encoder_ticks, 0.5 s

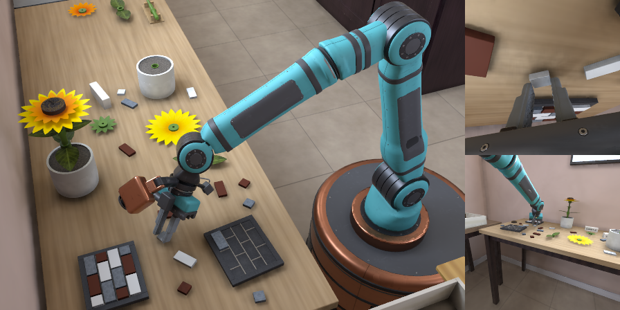R joints 15 11 105 27 35 -44, 837 -147 24, 55 12 -82, -20 98 1, 24. Camera 1146 567 1017, -43 -58 -69, -80 59 0
2217,2176,3244,2351,2444,1542,24

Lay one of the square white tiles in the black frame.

2145,2113,3264,2197,2440,1801,22
